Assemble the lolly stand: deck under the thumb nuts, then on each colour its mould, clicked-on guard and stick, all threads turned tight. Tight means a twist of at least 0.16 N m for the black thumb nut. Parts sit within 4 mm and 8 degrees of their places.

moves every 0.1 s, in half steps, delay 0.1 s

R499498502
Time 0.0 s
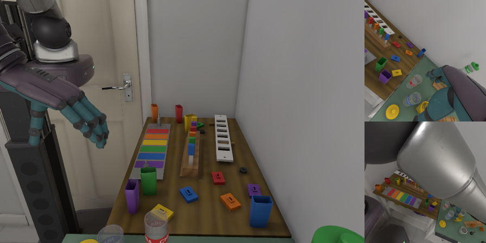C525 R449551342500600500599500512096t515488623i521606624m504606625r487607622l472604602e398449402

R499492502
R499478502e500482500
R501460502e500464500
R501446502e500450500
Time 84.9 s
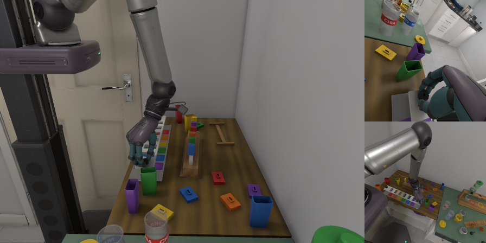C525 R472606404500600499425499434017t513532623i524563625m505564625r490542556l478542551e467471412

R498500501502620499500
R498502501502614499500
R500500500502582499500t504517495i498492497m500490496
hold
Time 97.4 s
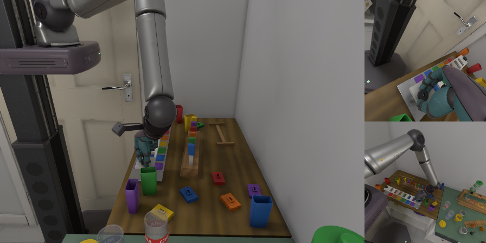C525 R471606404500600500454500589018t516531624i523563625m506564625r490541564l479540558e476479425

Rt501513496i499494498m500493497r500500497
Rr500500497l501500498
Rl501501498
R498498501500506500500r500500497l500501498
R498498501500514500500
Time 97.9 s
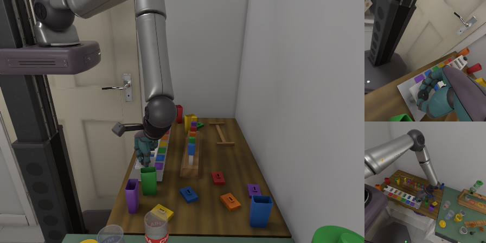C525 R471606404500600500454500589018t516531624i523563625m507564625r490541561l479540555e476479425

R498498501500546500500t500513496r500501497l500500498
R498498501500582500500e471482447
R496498501499612498500r500501498l500501498
R496498501499624498500
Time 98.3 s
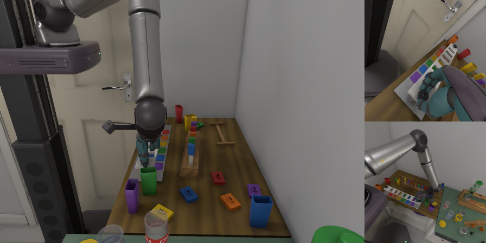C525 R471606404499600500486500599018t515531624i523563625m507564625r490541558l479540553e473478420

R496498501499626498500r499501499l500501499
R498498501500626500500
R498498501500626500500
R499498503499626498500
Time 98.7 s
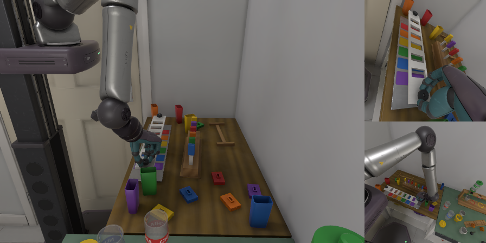C525 R471606404499600500568501574018t515531624i523563625m507564625r490542556l478542551e463471407

R499498503499624498500t501514496r500501499
R499498503499620498500
R499498503499618498500t502517494i499494498m499492497
R501498502500616500500t502519494i499493498m499491497
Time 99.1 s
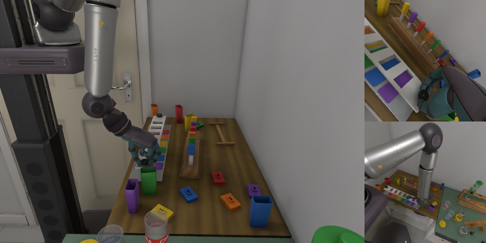C525 R471606405500600501600500507018t515531624i523563624m506564625r490543556l478542551e457468402

R498498501498616501500t503520493m499490496
R500498500498616501500
R500498500497618499500i499492498e560506582
R500498500497618499500
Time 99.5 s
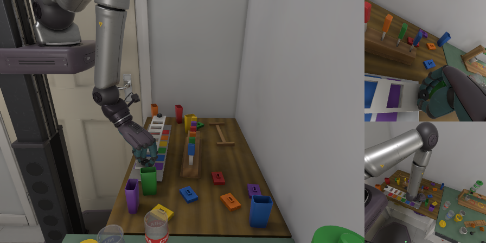C525 R471606405499600501584501446017t515532624i523563625m506564625r490543556l478542551e462469407

R500498500496616500500
R500498500496612501500
R499498498498606501500
R500498500500606500500t500516495i499493498m500492497e509492529
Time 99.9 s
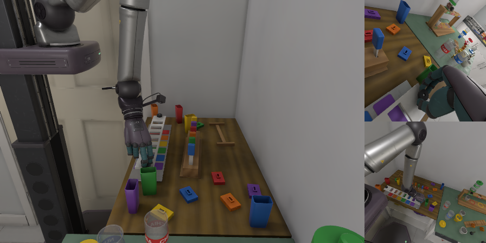C525 R471606405500600500529500404017t516532624i523563625m506564625r490543556l478542551e471468422

R499498498500606500500t500518494i499492498m500491497e487500473
R499498498500612500500t501519493i499492497m500490496e477508442
R497498499501618502500t502519494
R497500499501624502500
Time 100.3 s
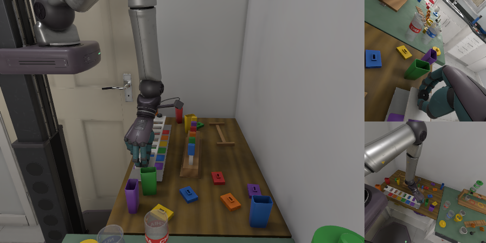C525 R472606404501600499455500411017t515532624i524562625m506564625r490543556l478542551e470469419

R497500499501626502500
R497498499502626499500
R497498499502626499500
R496498500502614499500
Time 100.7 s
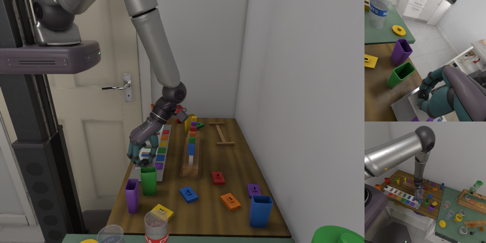C525 R472606404500600499409500460017t515532624i524563625m506565625r490543556l478542551e466473410

R498498501501576502500
Rt501515496i499494499m500491497l500500499
R499498503500508500500t501513496i499495499m500492497
hold
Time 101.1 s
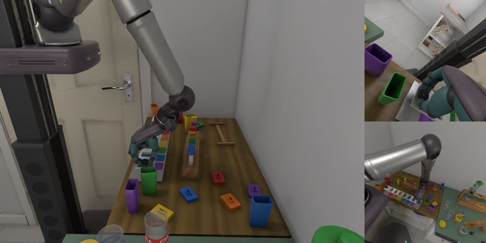C525 R472606404499600500400499502017t515532624i524563625m506565625r490543556l478542551e460477401

hold
R498498501500498500500t501509497i499496499m500494498
R496498501500494500500t500502500i500499500m500499500
R497500503500486500500t500499500i500502500m500502500
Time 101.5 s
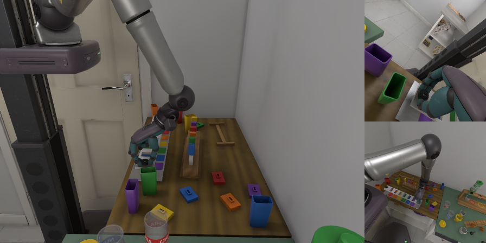C525 R472606404500600500400500500019t515531624i524563625m507565625r490543556l478542550e460477401

R499500503500474500500t500497500i500504500m500504500
R499500503500440500500t500496500i500504500m500505500
R499498503500404500500i500503500m500502500
R497498503500380500500t499497500i500501500r500500501l500500501
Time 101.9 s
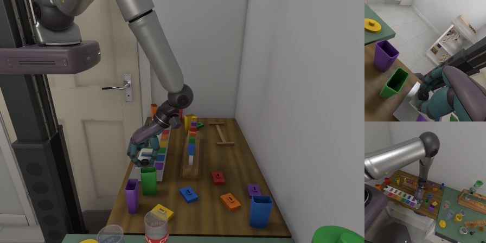C525 R472606404500600500405500468027t515527624i524568625m507570626r490543556l478542550e464474406

R497498503500374500500r500499502
R497498503500372500500r500498504l501498502
R497498503500374500500i500501500r500499504l501499503
R497498503500380500500r500499503l501498506e533480586
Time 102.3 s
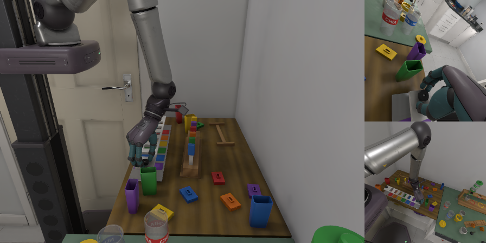C525 R472606404500600500447500415028t515525624i524568625m506569625r490541559l478541552e468470416

R497498503500388500500
R496498501500396500500r500500502l500500503
R496500500500398500500r500500502l500500502
R496500500499398498500r500500502
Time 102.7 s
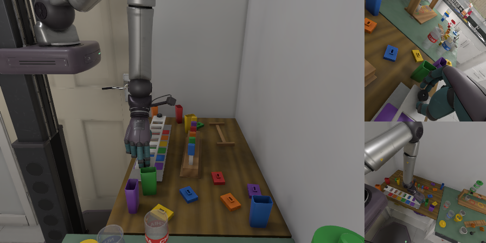C525 R471606404499600500522500402029t515525624i524569625m506569625r490541562l478540558e472468426

R496500501501392497500r500500502
R497500503501388497500r500500502l501500501
R498500501502384499500r500500502
R497498499502380499500
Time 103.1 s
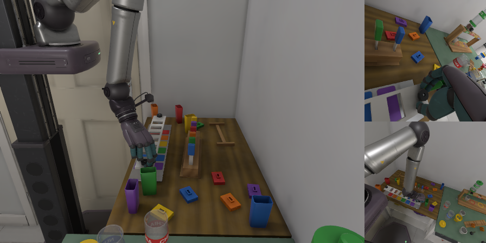C525 R471606405499600499573500432029t515525624i524569625m506569625r490541564l479539559e469469418

R499498498501378497500r500499501
R497498497501376497500r500499501
R499498496501378497500
R498498494502378499500
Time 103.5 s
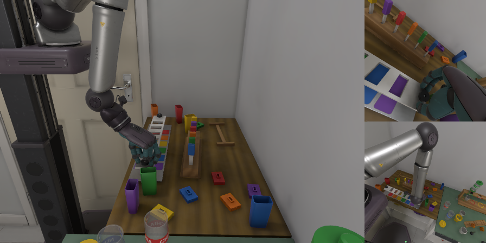C525 R471606405500600500600500510029t515525624i524569625m506569625r490540566l479539559e460469405

R498498494500376500500e508512503
R498500494500374500500
R499500496500372500500
R499500498503372501500
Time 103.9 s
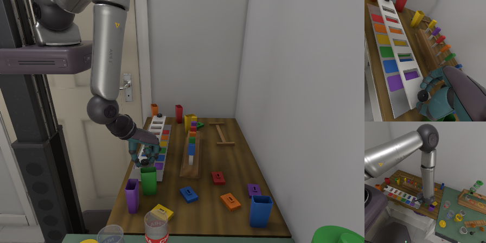C525 R471606404500600499564501577029t515525624i524569625m506569625r490540566l479539559e464472408

R497498499501372502500
R497498499501372502500
R497498499500394500500
R500498500500438500500
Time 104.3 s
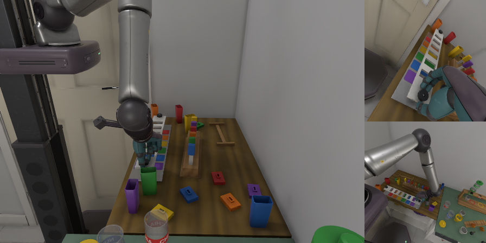C525 R471606404500600500493500600029t515525624i524569625m506569625r490540566l479539559e472478418

R498498501500476500500t500505500i500495500m500495500
hold
R498500501i500495500m500495500
Rt501500500m500499500
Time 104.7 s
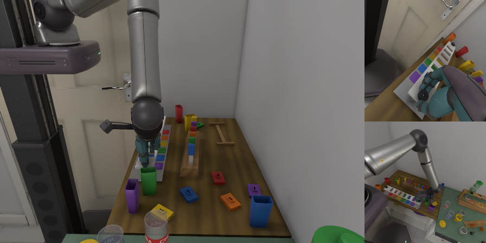C525 R471606404500600500482500598022t515529624i524565625m507565626r490540566l479539559e473478420

Rt501507498i499497499m500496498r500500499
Rt501516496i499494498m499492497r500500497l500500497
Rt502521493i498491497m499490496
Rt501513496i499494498m500493497r500500497l501500497
Rt500512496r500500497l501501498
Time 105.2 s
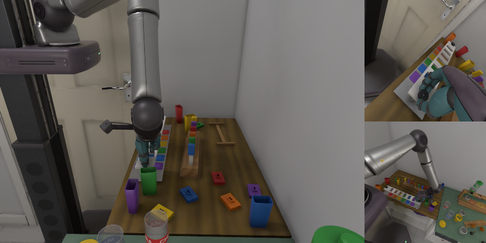C525 R471606404500600500482500598018t516531624i523563625m507564625r490540562l479540556e473478420

Rm500493497l501501498
R498500501500504500500r500500497l500500498
R498498501500512500500l500500498
R498498501500538500500r500501497l500500498
R498498501500576500500
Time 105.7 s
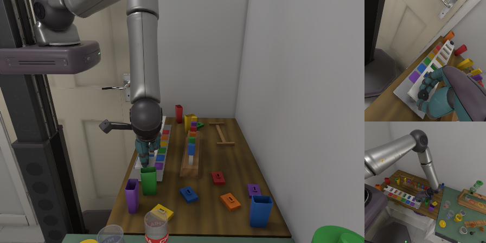C525 R471606404500600500491500600018t515531624i524563625m506564625r490540559l479540553e473478419

R499500503500608500500l500501498e458472443
R498498501499626498500
R499498503499630498500i499495499r500501499
R498498501499630498500
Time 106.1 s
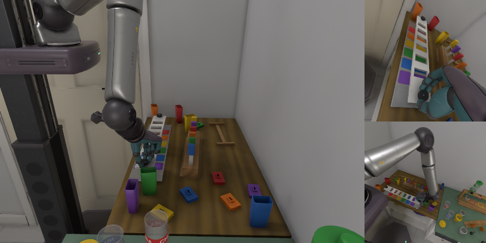C525 R471606404500600500559500581018t515530624i524563625m506564625r490541557l478541551e465472409

R499498503500626500500
R499498503500622500500t500513496r499501499l500501500
R499500503500620500500t500516495i499494498m499492497
R500498500499618498500t501519494i499493498m499491497r499501499
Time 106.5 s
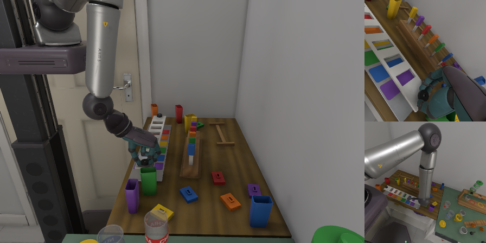C525 R471606405499600500597500526018t514530624i523562625m506564625r490542556l478542551e459469403

R498500501497618499500t502520494e541508544
R498500501498618501500i499493497m500490496
R499500498498618501500i499492498m500489496
R499498498498616501500
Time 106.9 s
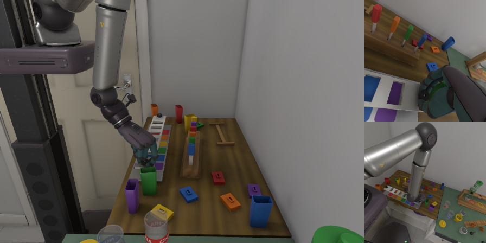C525 R471606405500600501589501455017t513531624i524562625m506564625r489543556l478542551e463469408

R497498499498614501500
R497500499496610501500
R497500499498606501500
R497498499498604501500t502516495i499494498m500491497r500501499l500500499e521492558
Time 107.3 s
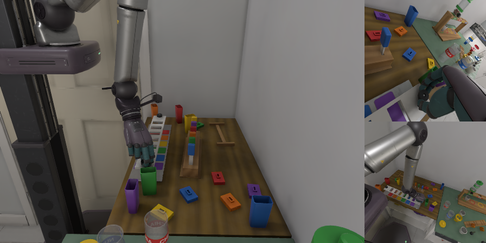C525 R471606405500600500540500408017t514531624i524562625m506564625r489543556l478542551e471469421

R497500499499604498500t502514496i499495498m500492497e497496499
R497500499500606500500e478504449
R497500499500612500500m499491496e472514427
R497500499501620502500t503517495i499494498m499490496l501500501
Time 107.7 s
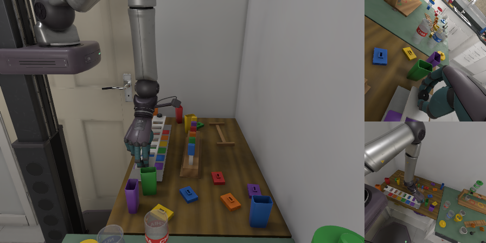C525 R472606404501600499476500403017t514531624i524562625m507564625r490543555l478542550e471468424

R496500501503628501500t504519494i498493498m499489496e464532418
R496500501503630501500t504520493i498492497
R496500500502630499500
R496500500502630499500t502519493
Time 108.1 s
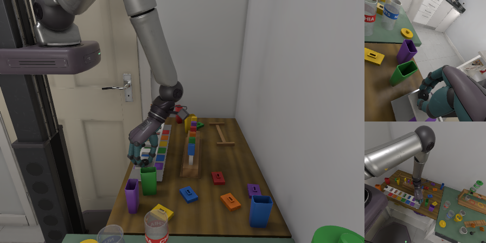C525 R472606404500600499415500448017t515531624i523563625m506564625r490543555l478542551e465472410

R496500501502602499500
R496500501503558501500t501516495i499492498m500490496
R499498503t501513496i499494499m500492497
R499498503500504500500t501515495i499493498m500491496
